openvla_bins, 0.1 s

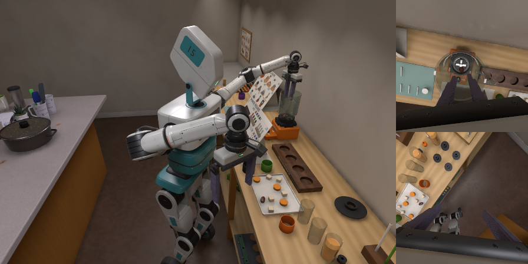R 113 186 797, 2 86 51, -83 30 -47, 128. L 584 -224 1589, 2 86 51, 39 46 -80, 35. Base. Camera 932, -2 -86 -51

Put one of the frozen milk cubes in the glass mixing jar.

128 128 128 128 128 128 255 128 119 112 128 126 127 70 128 128 128
